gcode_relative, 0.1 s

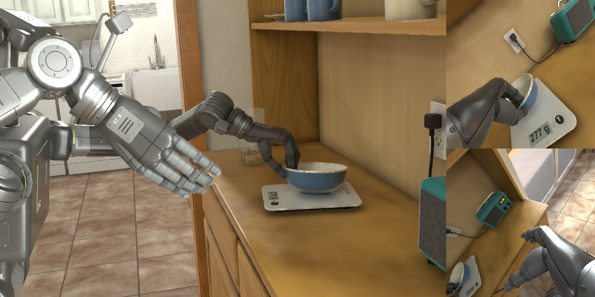R 390 -378 252, 58 62 -53, 45 -78 -43, 96, tips 15 -12 123, 21 106 124, 4 106 125, -13 107 122, -28 104 102. L 657 6 79, 32 -10 -94, -89 30 -34, 0, tips 16 -37 124, 22 -52 126, 4 -50 124, -12 -48 121, -27 -49 109. Camera 320 -1119 438, 16 96 -24, 98 -18 -7

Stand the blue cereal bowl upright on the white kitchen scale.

T1 G91 G1 X-0.3 Y0.1 Z0.1
T2 M100 (thumb) 1.0 15.0 7.0
T2 M100 (index) 1.0 -11.0 5.0
T2 M100 (middle) 0.0 -2.0 1.0
T2 M100 (ring) 0.0 -3.0 1.0
